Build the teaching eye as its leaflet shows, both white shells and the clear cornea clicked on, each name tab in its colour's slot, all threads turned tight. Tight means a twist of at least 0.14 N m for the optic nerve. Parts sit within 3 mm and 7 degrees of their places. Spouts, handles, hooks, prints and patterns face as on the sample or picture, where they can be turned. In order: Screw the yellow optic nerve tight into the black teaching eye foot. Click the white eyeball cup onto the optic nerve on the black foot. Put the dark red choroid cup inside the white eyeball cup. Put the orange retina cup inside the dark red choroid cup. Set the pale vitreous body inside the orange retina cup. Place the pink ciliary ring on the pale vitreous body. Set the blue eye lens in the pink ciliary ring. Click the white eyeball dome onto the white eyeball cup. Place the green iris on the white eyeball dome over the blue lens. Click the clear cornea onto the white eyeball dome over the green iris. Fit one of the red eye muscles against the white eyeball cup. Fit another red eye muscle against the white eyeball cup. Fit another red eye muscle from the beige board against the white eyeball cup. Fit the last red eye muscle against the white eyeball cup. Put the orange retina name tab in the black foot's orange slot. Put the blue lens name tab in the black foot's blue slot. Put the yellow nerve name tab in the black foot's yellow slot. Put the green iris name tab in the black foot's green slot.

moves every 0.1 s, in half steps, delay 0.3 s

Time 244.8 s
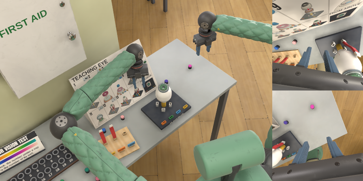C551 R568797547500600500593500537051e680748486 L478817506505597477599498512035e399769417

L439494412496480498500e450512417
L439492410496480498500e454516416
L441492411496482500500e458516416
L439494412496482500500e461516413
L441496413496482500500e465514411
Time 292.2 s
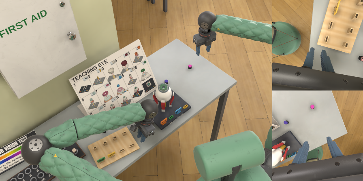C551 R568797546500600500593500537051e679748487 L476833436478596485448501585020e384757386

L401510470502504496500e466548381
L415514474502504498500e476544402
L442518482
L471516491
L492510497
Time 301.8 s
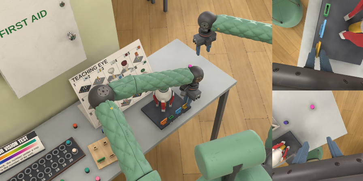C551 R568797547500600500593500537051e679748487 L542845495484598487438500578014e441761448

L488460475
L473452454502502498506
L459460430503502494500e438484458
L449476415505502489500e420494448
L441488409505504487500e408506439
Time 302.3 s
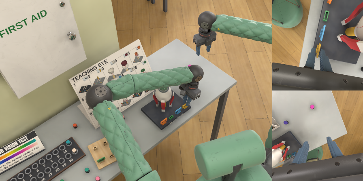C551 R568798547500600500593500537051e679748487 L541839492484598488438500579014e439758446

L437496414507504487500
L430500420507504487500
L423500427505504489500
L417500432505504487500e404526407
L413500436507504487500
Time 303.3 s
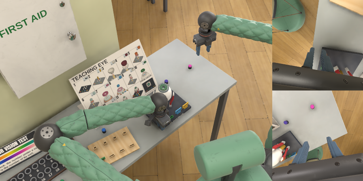C551 R568797546500600500593500537051e679748487 L503835453505600500444503583020e391762402

L405498455507504489500e445550353
L403498455509504489500e457552347
L405498457509504489500e469548350
L405498457507504487500e479546349
L403498457507504487500e489546348
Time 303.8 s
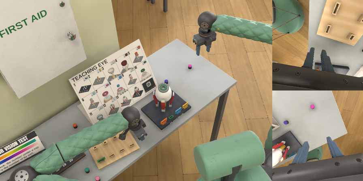C551 R568797546500600500593500537051e679748487 L477835440516598507448502585020e372773361

L403498455509504489500
L407498455509502489500
L403498455507502489500
L405498457507504491500
L412504460505504493500
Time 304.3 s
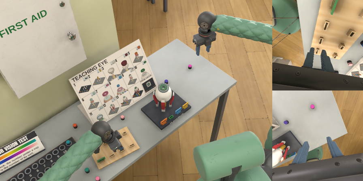C551 R567797546500600500593500537051e679748487 L451835428528595515451501587020e367786318

L428510467504502496500
L454514478502500498500
L477514488
L493508495
hold
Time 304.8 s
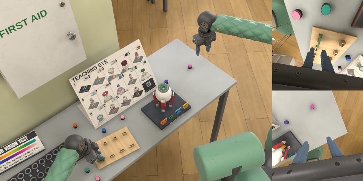C551 R567797546500600500593500537051e679748487 L429837418536592519453500588020e374795288

L502498500
hold
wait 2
L506496499
L506494501
L506496501
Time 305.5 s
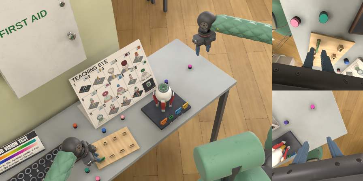C551 R567797546500600500593500537051e679748487 L426839417535592519453500588020e375796284

hold
hold
hold
L502504498
L502514498
L502524500502500498500
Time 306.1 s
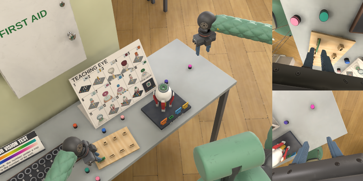C551 R567797546500600500593500537051e679748487 L427839417535592519453500588020e375796285

L502530500
L502526498
L502514498
L502504498500498500500
hold
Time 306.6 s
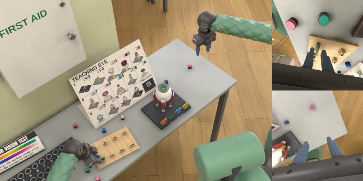C551 R567797546500600500593500537051e679748487 L427845417536591520453500588020e375797284

hold
L502498500500500500480
hold
hold
hold
L502494498
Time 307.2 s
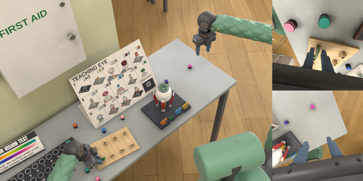C551 R567797546500600500593500537051e679748487 L427847417536591520452500588020e375797284

L502488498
L502478500
L506458501
L513444507
L536442521
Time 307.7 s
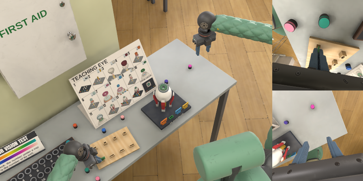C551 R567797546500600500593500537051e679748487 L427846417536591520452500588003e375797284

L562454536500498500500
L581466548e473470597
L588478554500496500500e476464607
L590488555500494500500
L590492553500494500500
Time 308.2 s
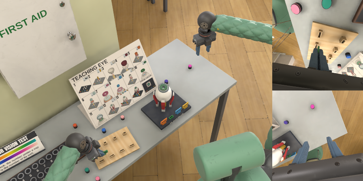C551 R567797546500600500593500537051e679748487 L434835422536591520452500588003e372794292

L592494553500496500500
L592496553502496500500e496464627
L592494555502494500500
L590492553500494500500
L590494553500496500500
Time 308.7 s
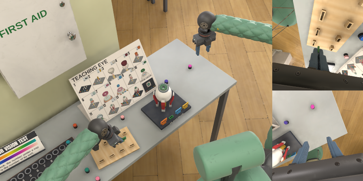C551 R567797546500600500593500537051e679748487 L457832437535591521448500585003e367785322

L590494553500496500500e523470632
L590494555502494500500e531468630
L590494553502494500500e537476627
L590496553502494498500e544478624
L588496554e550482620
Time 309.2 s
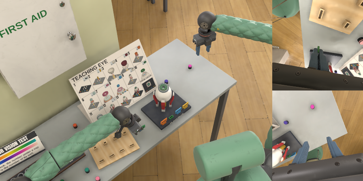C551 R567797547500600500593500537051e679748487 L482831453534592522444500583003e370776356

L588502554500496500500e552486617
L585510550500494500500e555492611
L573524543e552502595
L560534534502498500500
L532532519502498500500
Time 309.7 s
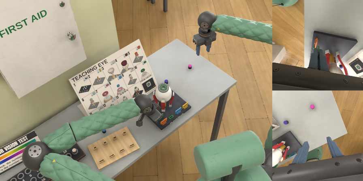C551 R568797547500600500593500537051e679748487 L506831468533591524440500580003e382769389

L513526507
L502512500
hold
hold
hold
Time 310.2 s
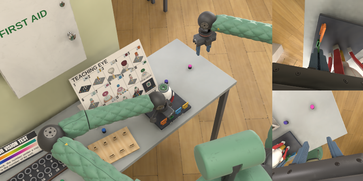C551 R568798547500600500593500537051e679748487 L519839477532591525438500579003e391770405

hold
hold
L496498496
L493498495
hold
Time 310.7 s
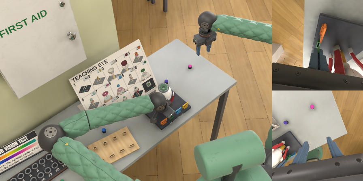C551 R568797547500600500593500537051e679748487 L519840477532591525438500579003e391771406

hold
L500498498
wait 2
L500502498
L500508498
L500510498
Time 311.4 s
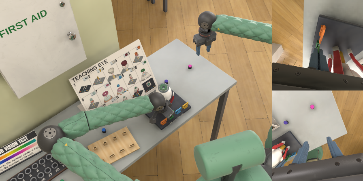C551 R568797547500600500593500537051e679748487 L518840476532591525438500579003e390771405

L500510498
L500510498
L500510498
L500510498
L498514498
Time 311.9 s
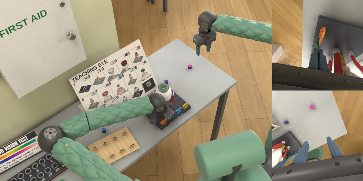C551 R568797547500600500593500537051e679748487 L518842477532591525438500579003e390772406

L498506498
hold
hold
hold
L500498496500500500511
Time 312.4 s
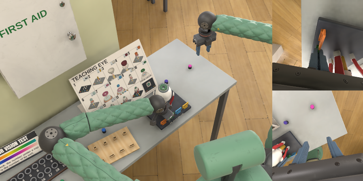C551 R568798547500600500593500537051e679748487 L519845477532591525438500579003e390774406

hold
hold
hold
L500494498
L500480498e504488502
L499464492
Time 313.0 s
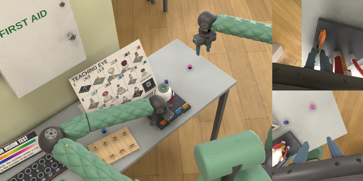C551 R568797547500600500593500537051e679748487 L519845476532591525438500579014e390774406

L503440474
L506426455500500500526
L507428449
L507446453e498472484
L507474467
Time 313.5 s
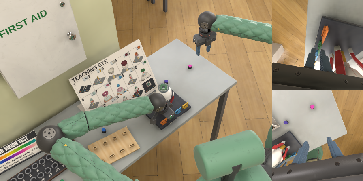C551 R568797547500600500593500537051e679748487 L519836473532591525438500579014e390770404

L504494480
L501502490
hold
hold
hold
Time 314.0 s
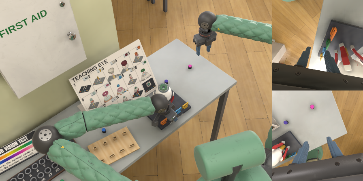C551 R568797547500600500593500537051e679748487 L521828464532591525438500579040e389763400

hold
hold
hold
hold
hold
